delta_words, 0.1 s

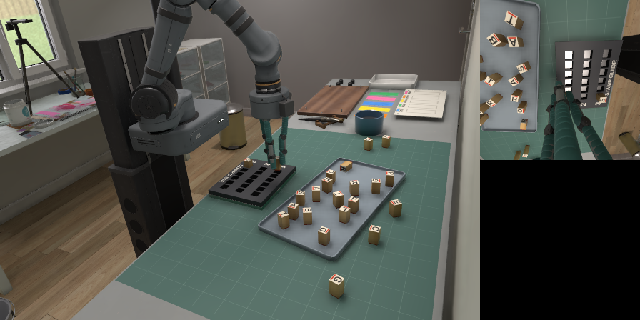R 47 452 888, 1 100 -2, -99 1 -15, 24. Base. Camera 546, -5 44 90, 99 11 0

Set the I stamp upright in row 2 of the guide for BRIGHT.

R left 44 down 1 away 25 cw 7 tipleft 1 close 10 B500500500
